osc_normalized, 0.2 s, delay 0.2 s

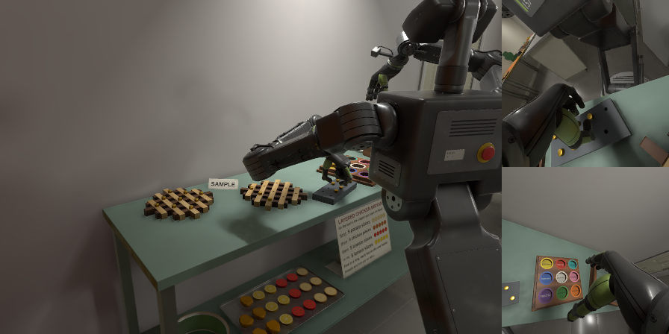R 464 -105 328, 1 0 -100, 100 0 1, 96, tips 15 -12 123, 21 106 124, 4 106 125, -13 107 122, -28 104 102. L 329 110 52, 0 1 -100, 75 66 1, 14, tips 17 -27 106, 17 -68 107, 6 -44 74, -10 -40 66, -21 -39 59. Base. Camera -663 638 484, 92 -21 -32, -22 -98 0

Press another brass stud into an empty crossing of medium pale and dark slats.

[-0.002, 0.002, 0.001, 0.000, 0.000, 0.000, -1.00, 0.000, 0.000, 0.000, 0.000, 0.000, 0.000, 0.000, 0.000, 0.000, 0.000, 0.000, 0.000, 0.000, 0.000, 0.000, -0.001, 0.003, -0.005, 0.001, -0.009, -0.009, 0.72, 0.000, 0.000, 0.000, 0.000, 0.000, 0.000, 0.000, 0.000, 0.000, 0.000, 0.000, 0.000, 0.000, 0.000, 0.000, 0.000, 0.000, 0.000]
